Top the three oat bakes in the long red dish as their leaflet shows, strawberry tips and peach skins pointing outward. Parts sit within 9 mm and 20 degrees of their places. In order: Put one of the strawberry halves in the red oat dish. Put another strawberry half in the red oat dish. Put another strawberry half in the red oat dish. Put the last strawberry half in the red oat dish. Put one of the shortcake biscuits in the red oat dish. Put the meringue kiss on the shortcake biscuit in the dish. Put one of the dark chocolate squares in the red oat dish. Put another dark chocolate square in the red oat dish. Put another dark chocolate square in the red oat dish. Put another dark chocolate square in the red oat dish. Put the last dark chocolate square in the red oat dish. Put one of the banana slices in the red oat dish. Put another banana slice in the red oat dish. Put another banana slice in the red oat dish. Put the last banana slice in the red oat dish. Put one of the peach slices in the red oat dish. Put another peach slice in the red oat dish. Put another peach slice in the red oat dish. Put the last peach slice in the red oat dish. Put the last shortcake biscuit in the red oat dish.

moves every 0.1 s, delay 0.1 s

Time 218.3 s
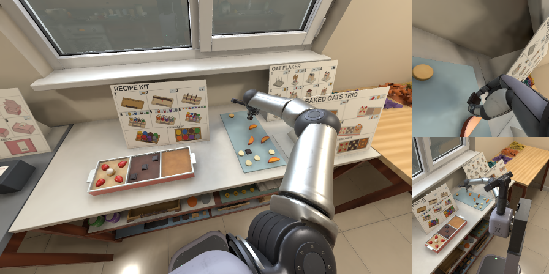C549 R563625395500600500567500574011t512523605i513556605m505537557r492534551e569560309 E474549

R453475461499490500500e519489483
R449483458499489500500e514493487
R447490458499489500500e508495492
R445494458500489500500e502494496
R443497459500489500500e495492501
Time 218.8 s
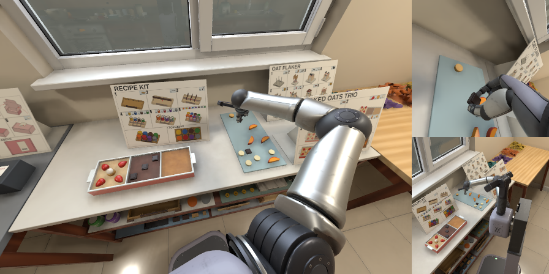C549 R542616379500600500555500583011t513523605i513556605m505537554r492535549e576554302 E474549

R443499460499489500500e489490505
R442500462499489500500e483488508
R442500463499489500500e478487510
R441500465499489500500e473486512
R441500466499489500500e468486513
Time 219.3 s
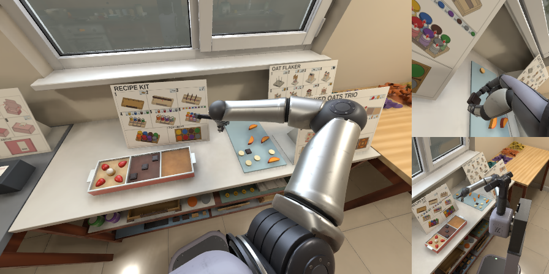C549 R517616363501600500540500591011t513523604i513556605m505537554r492535549e571550304 E474549

R440500467500489500500e463487514
R439500468500489501500
R438499469500489501500
R438499471499489501500
R437500472499489500500e450493509
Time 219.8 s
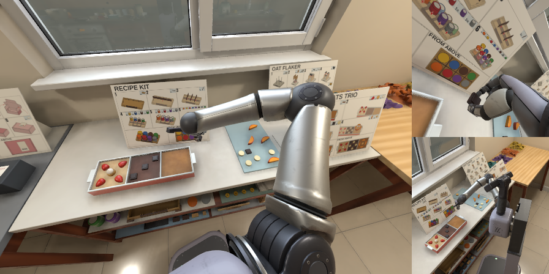C549 R490616349501600500525500597011t513523604i513556605m505537554r492535549e555544310 E474549

R437500474500489500500e449497507
R436500475500489500500e448500505
R436499476500489501500e448501501
R435499477500489501500e447503498
R435499478500489501500e448505495
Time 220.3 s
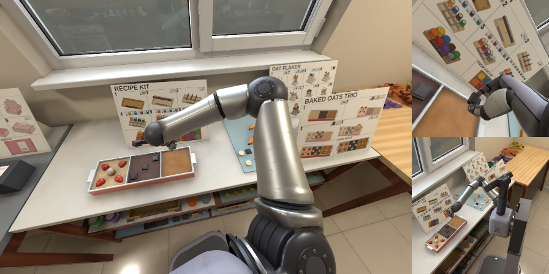C549 R462616339501600500508500600011t513523604i513556605m505537554r492535549e532542313 E474549

R435500479500489500500e448508493
R435501481500489500500e448511491
R438505483500490500500e451515489
R443510485500491501500e455518488
R455516489500492501500
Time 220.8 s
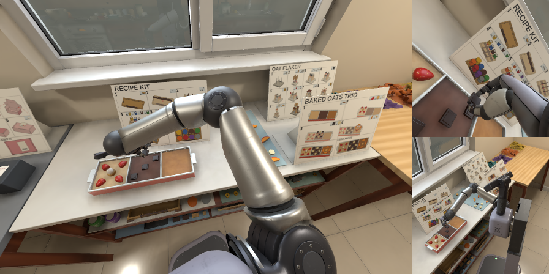C549 R434617331501600499492501600011t513523604i513556605m505537554r492535549e509546311 E474549

R470518493501494501500
R484516497501496501500
hold
R499503499
hold
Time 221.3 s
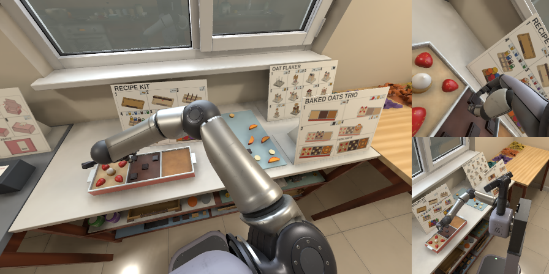C549 R423624329501600500485500599011t513523604i513556605m505537554r492535549e498552307 E474549

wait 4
R501499500
hold
hold
hold
R500505499
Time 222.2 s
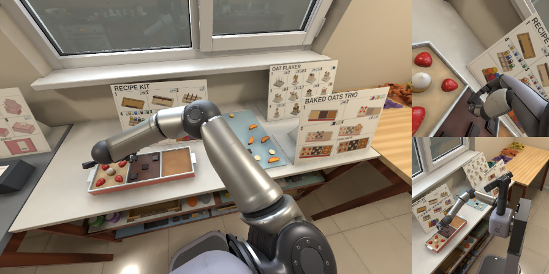C549 R424624329500600500485500599011t513523604i513556605m505537554r492535549e498552308 E474549

R500510499
R500514499
R500512499
R500508499
hold
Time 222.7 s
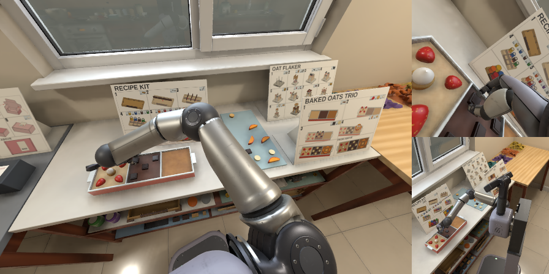C549 R424628329500600500485500599011t513523604i513556605m505537554r492535549e497553308 E474549

hold
hold
Rt500506499i501494499
R500498499t500502500i500498500
R500496500t500499500i500501500
R500492500t500498500i500502500
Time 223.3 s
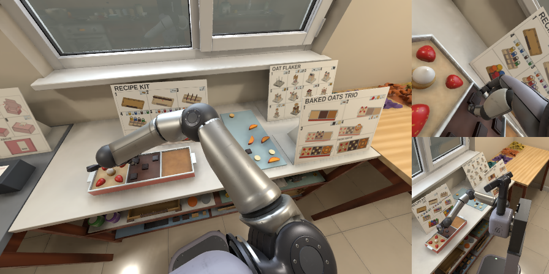C549 R424628329500600500485500599012t512522605i513556606m505537554r492535549e497554308 E474549

R501484500500499500500t500497500i500503500e506494502
R505476501500498500500t500497500e511489503
R518472506500495500500t500498500i500502500m500500501r500500501e526482508
R533473512501491500500m500500504r500499504e542479513
R548480517500488500500m500500505r500499505e557480516
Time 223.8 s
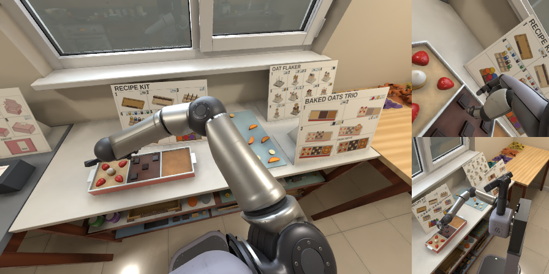C549 R427620330500600500482500598017t512519605i513560606m505537555r492535549e501550309 E474549

R556487519500487500500m500500505e565485516
R561494519500487500500m500500504r500500503e568490512
R562497518500488500500e570495508
R562500517500490500500m500500502e570500503
R562500516500491500500e569504498
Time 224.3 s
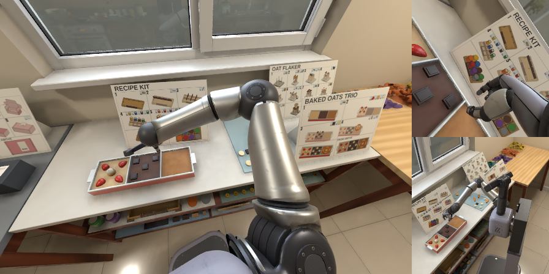C549 R452616339500600501463499593017t512519605i513560606m505537561r492534555e529544314 E474549

R562500514500493500500e568507493
R563499512500494499500e567509487
R564499510499496499500e566513482
R564499509
R563500508
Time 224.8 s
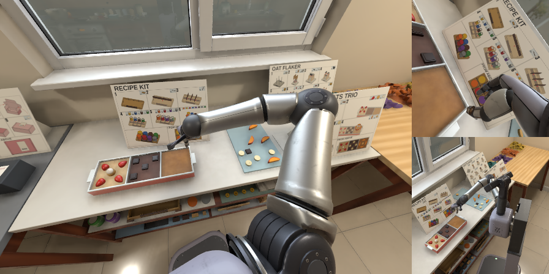C549 R480616344500600500454500589017t512519605i513560606m505537562r492534555e559547310 E474549

R563500506
R563500505500502499500
R564499503500504500500
R564500501500506500500
R564500500500507500500
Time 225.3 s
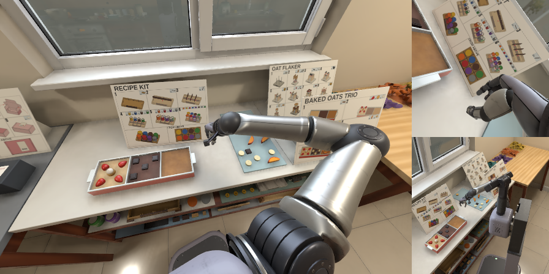C549 R506616347500600500456500590017t512519605i513560606m505537562r492534555e585560295 E474549

R563502498500508499500e528567452
R563503497500510499500
R564508495499512498500
R563512495499513499500
R556518494499512499500
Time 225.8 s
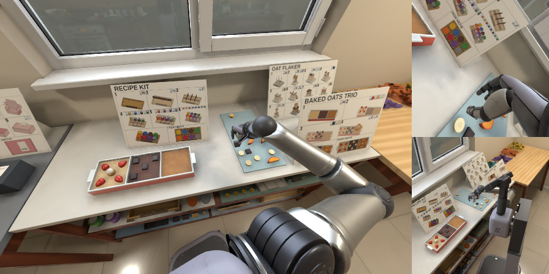C549 R536618345499600500469499595017t512519605i513560606m505537562r492534555e597588274 E474549

R546523495500511499500
R531524496500508499500
R518522498500505499500
R507514499
hold
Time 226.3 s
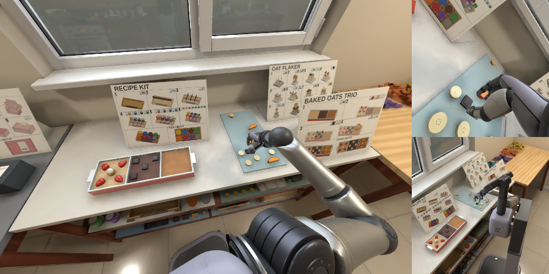C549 R552627343499600500481500598017t512519605i513560606m505537562r492534555e597600259 E474549

hold
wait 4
R498499501
hold
hold
hold
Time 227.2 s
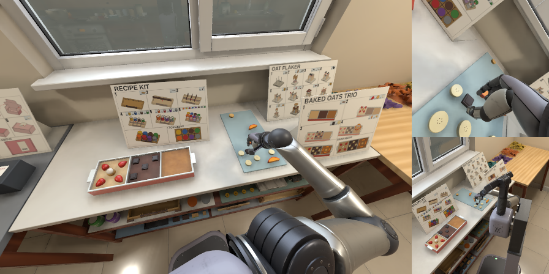C549 R552628343500600500482500598017t512519605i513560606m505537562r492534555e597600259 E474549

hold
R499504502500497500500t500497500i500503500
R499510504500494499500e499503500
R499517504500494499500
R499520502
R499516500
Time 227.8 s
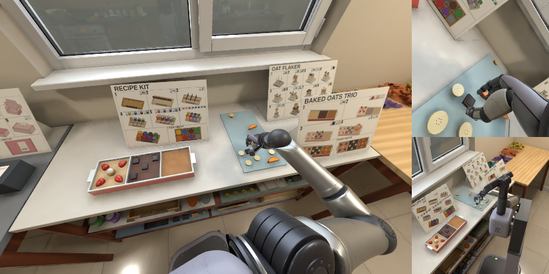C549 R552631344500600500476500597021t512516605i513563606m505537562r492534555e597600259 E474549

hold
hold
hold
hold
Rt501507500i500493500
R499499501
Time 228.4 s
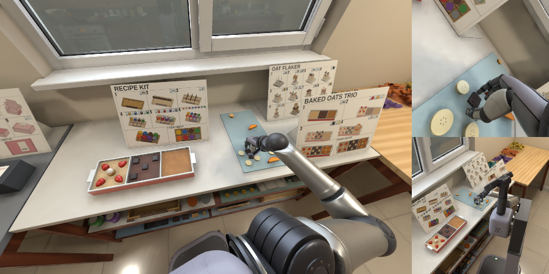C549 R552636344500600500476500597021t512516605i513563606m505537562r492534555e597601258 E474549

Rt500506500i500493500
Rt500505500i500492500
Rt500501499i500496499
Rt501506499i501492498m500500499r500500499
Rt501508498i502492497m500500497r500500497
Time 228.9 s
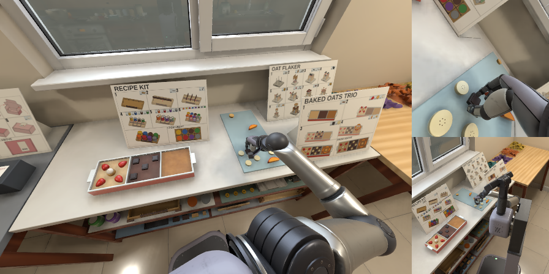C549 R552635345500600500476500597013t513521605i512556606m505537562r492534555e597601259 E474549

R499498500t501510498i501492498
R499488500500499501500m500500497
R496477499500497501500t500509498m500500497r500500498
R486466495500492500500r500500498
R473461491500486500500
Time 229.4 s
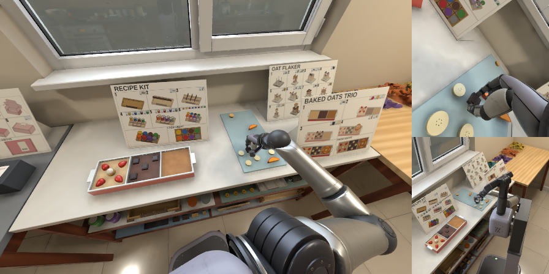C549 R552631345499600500474500596011t513522605i512555606m506537558r492534551e597600259 E474549

R459464487500481500500i501491498m500500497r500500498e501488520
R451471485500478500500e500485524
R445480484500478500500e499481528
R443486483500477500500t501508498r500501499
R442492482500477500500
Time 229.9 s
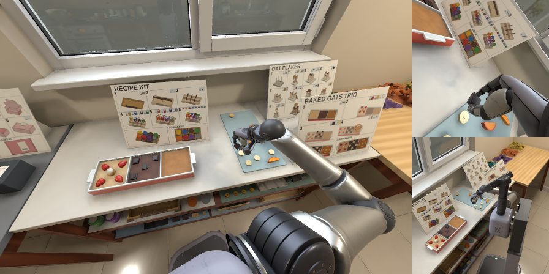C549 R533618339500600500447500585011t512522605i512555606m506537555r492534549e597594268 E474549

R443495482500477500500
R442498481500478500500
R442499482500478501500
R442500482500477501500
R442500482499477501500
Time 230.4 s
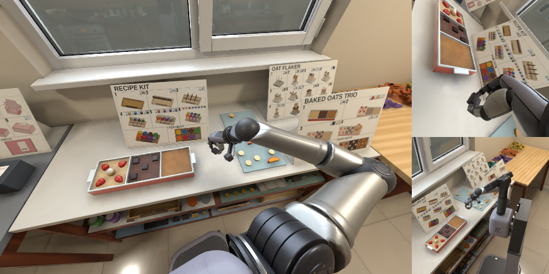C549 R508616332500600501421500562011t513522604i512555606m506537554r492535549e594576284 E474549

R442500482500477501500
R442500482500478501500
R441499482500478501500
R441499482500477501500
R441499482500477501500
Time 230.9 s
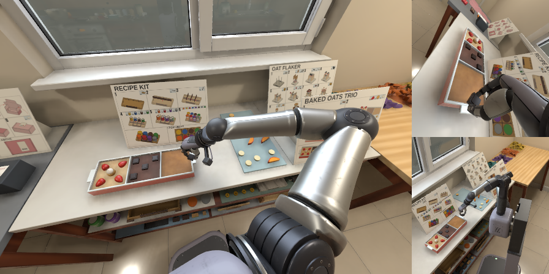C549 R483616324500600500405500531011t513522604i512555606m506537554r492535549e577553301 E474549

R441499482500477501500e445489526
R441500482500477501500e445498524
R442502482500478501500e446507522
R447508483500479501500
R454513485500482501500
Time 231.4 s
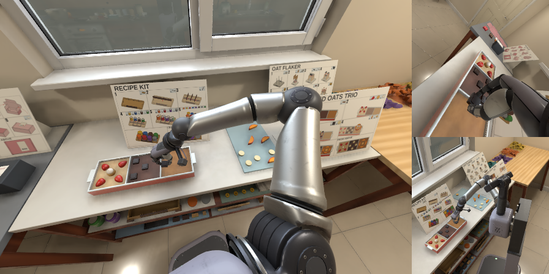C549 R457616317500600500400500497011t513522604i512555606m506537554r492535549e553547313 E474549

R467517489500486501500
R479517493500490501500
R490512497
hold
R499501499
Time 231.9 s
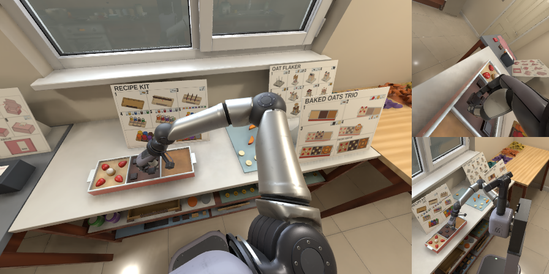C549 R446623313500600500402500480011t513522604i512555606m506537554r492535549e538554318 E474549

hold
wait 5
R500505499
R499511499
R499515499500499499500
R499514499
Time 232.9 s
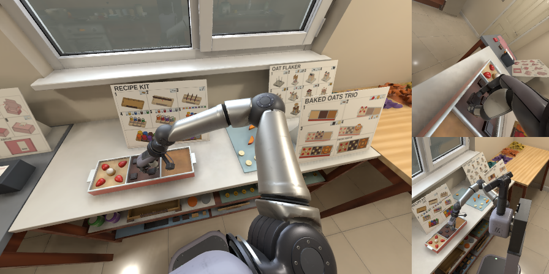C549 R446625313499600500402499480011t513522604i512555606m506537554r492535549e538554318 E474549

R499510499
hold
hold
hold
R500499499t500506499i501494498
R500498499t500502500i500498500
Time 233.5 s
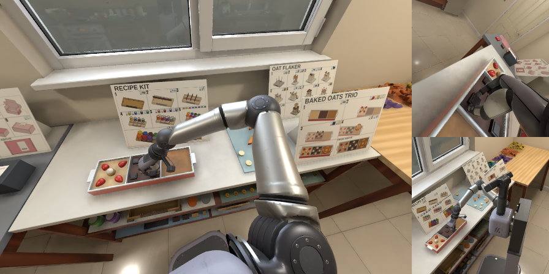C549 R446629313500600500402500479011t513522604i512555606m506537554r492535549e536556319 E474549

R500496499t500499500i500501500
R500492500t500498500i500502500
R501484500500501500500t500497500i500503500
R504476503500503500500t500496500i500504500
R515472511500507500500t500498500i500504500m500500501r500500501e524489495
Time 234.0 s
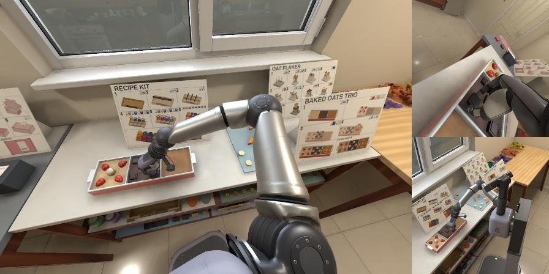C549 R446626314500600500402500479015t513520605i512557606m506537554r492535549e537555318 E474549

R529472521500511500500t500500499m500500504r500499504e537491493
R543480530500514500500t500501500i500500499m500500505r500499505e548495490
R551488533500515500500m500500505r500499505e552499487
R555494533500516500500m500500504e553505484
R556497531500517500500m500500502r500500502e553508481
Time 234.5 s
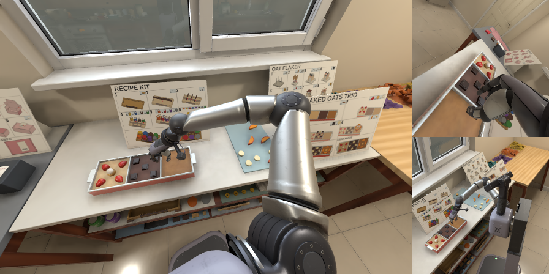C549 R459617323500600500400500495017t513518605i512560605m506537559r492534553e553552314 E474549

R558499528500517499500m500500502e553511477
R560500526500517499500
R561500522500517499500
R562500519500517500500
R563499515500517500500
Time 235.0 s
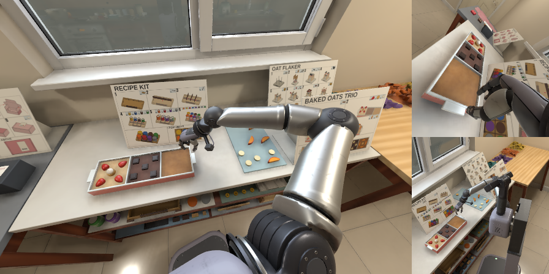C549 R486616335499600500402500521017t513519605i512560605m506536562r492534555e576557304 E474549

R563499512500517499500
R564499509500517499500
R564500506500516499500
R565500502500516499500e525549452
R566500499500517499500e518548450
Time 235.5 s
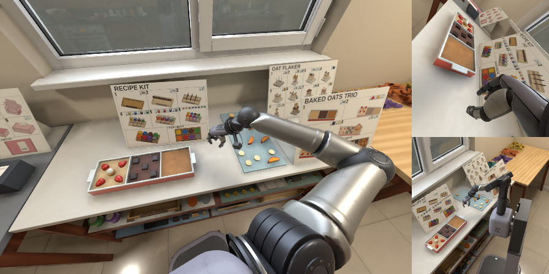C549 R514616340499600500411499545017t513519605i512560605m506536562r492534555e594574285 E474549

R566501495500517499500
R566502492500517499500
R565507489500517499500
R562512487500517498500
R555518486500515498500
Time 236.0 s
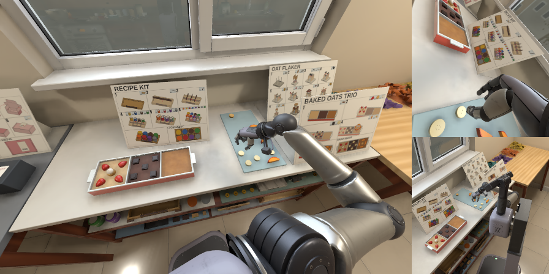C549 R543617338498600500425499566017t513519605i512560605m506536562r492534555e598594263 E474549

R546522487500513498500
R532523491500510499500
R518521494500507499500e495510481
R507514498
R502507499
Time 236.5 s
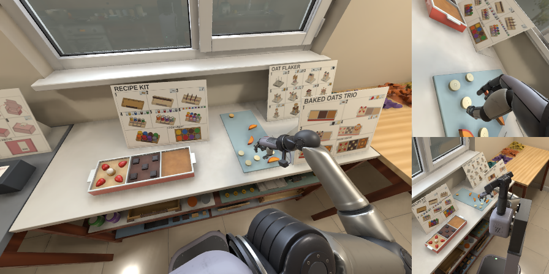C549 R561626333500600501439499579017t513519605i512560605m506536562r492534555e597601247 E474549

hold
hold
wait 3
R498499501
hold
hold
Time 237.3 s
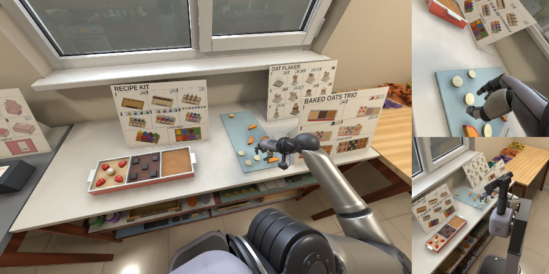C549 R562628333500600501440500580017t513519605i512560605m506536562r492534555e596602246 E474549

hold
R496505504499500500500t500496500i500504500
R494512508t500495500
R494518508
R496521504
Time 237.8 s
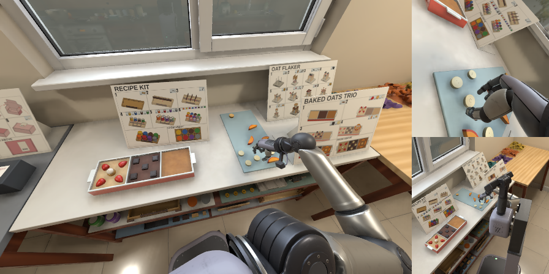C549 R561631334500600500440500580022t512515605i512563605m506537562r492534555e596602247 E474549

R498515501
hold
hold
hold
R500500499t500506500i500496500
Rt500507500
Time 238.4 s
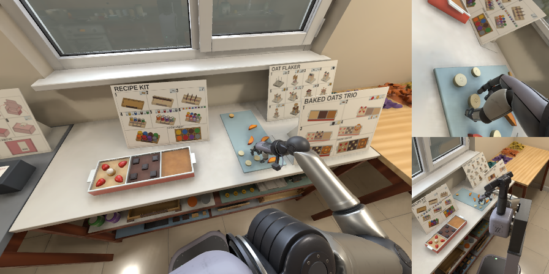C549 R560636335500600500440500580024t512514605i512564605m506537562r492534555e596602248 E474549

Ri500496500
Rt500506500i500496500
Rt500505500i500496500
Rt500505500i500496500
Rt500503499i500498500
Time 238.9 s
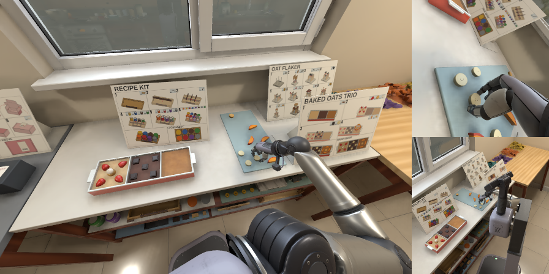C549 R560636335500600500440500580013t513522605i512559605m506537562r492534555e596602247 E474549

R499498500501500501500t500507498i501494499m500500498r500500498
R499488500501499501500m500500497e499502501
R496475500t500508498i501491498r500500497e500500506
R484464499500497500500m500500497
R469460499500495500500m500500497r500500498
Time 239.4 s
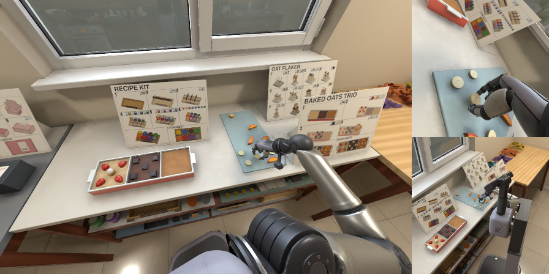C549 R560631335499600501439499579012t512523604i512559605m506537559r492534553e596602248 E474549

R452464498500493500500t501507498r500500498
R442471498500492500500m500500497r500500498
R435480497500492500500
R432487497500491500500r500501498
R431493497500491500500
